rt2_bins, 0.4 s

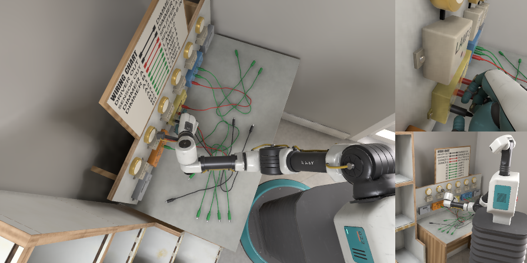R 490 -520 852, 33 -36 -87, -50 -85 16, 10, tips 17 29 106, 17 66 108, 6 43 73, -10 41 63, -22 39 58. Base. Camera 403 -122 1985, 1 -29 -96, -99 15 -6

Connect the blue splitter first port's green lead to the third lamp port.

0 102 138 148 130 125 123 228 128 128 128 129 127 128 128 128 128 128 128 128 128 128 128 128 128 128
